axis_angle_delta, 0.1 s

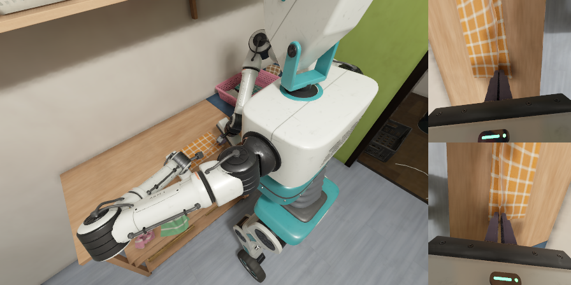R 402 13 23, 50 1 -87, 86 -6 50, 7. L 404 272 24, 50 -8 -87, -87 1 -50, 2. Base. Camera -118 419 773, 54 -38 -75, -66 -75 -9

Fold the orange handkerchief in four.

right position: 0.0 0.0 0.0; gripper: 1.7
left position: 0.0 0.0 0.0; rotation: 0.07 -1.00 0.02 0.1; gripper: 1.7
base: 0.0 0.0 0.0
